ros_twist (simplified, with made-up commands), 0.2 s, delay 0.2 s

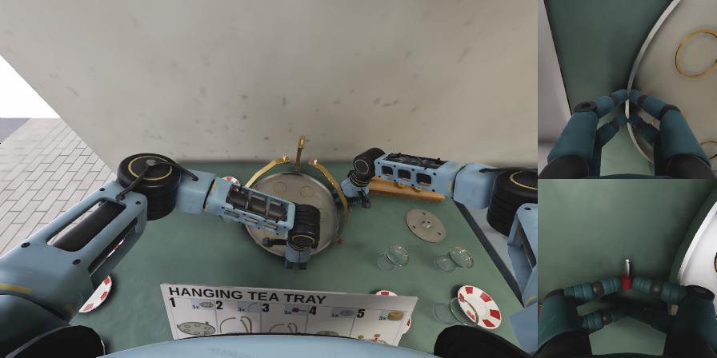R 518 -289 -8, 0 0 -100, -11 99 0, 8, tips 19 -12 108, 19 12 108, -19 7 107, -19 -6 107. L 312 -76 19, 0 0 -100, 100 -3 0, 0, tips 19 7 130, 19 -6 131, -19 -6 130, -19 8 131. Base. Head 0 52. Camera 130 -2 634, 61 0 -79, 0 -100 0

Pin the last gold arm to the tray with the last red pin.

right_twist: {linear: {x: 0.001, y: 0.000, z: 0.022}, angular: {x: 0.00, y: 0.00, z: 0.00}}
right_gripper: {position: 0.000}
right_thumb: {thumb_x: 0.000, thumb_y: 0.000, thumb_z: 0.000}
right_index: {index_x: 0.000, index_y: 0.000, index_z: 0.000}
right_middle: {middle_x: 0.000, middle_y: 0.000, middle_z: 0.000}
right_ring: {ring_x: 0.000, ring_y: 0.000, ring_z: 0.000}
left_twist: {linear: {x: 0.000, y: 0.000, z: 0.000}, angular: {x: 0.00, y: 0.00, z: 0.00}}
left_gripper: {position: 0.000}
left_thumb: {thumb_x: 0.000, thumb_y: 0.000, thumb_z: 0.000}
left_index: {index_x: 0.000, index_y: 0.000, index_z: 0.000}
left_middle: {middle_x: 0.000, middle_y: 0.000, middle_z: 0.000}
left_ring: {ring_x: 0.000, ring_y: 0.000, ring_z: 0.000}
cmd_vel: {linear: {x: 0.000, y: 0.000}, angular: {z: 0.00}}
head: {pan: 0.00, tilt: 0.00}
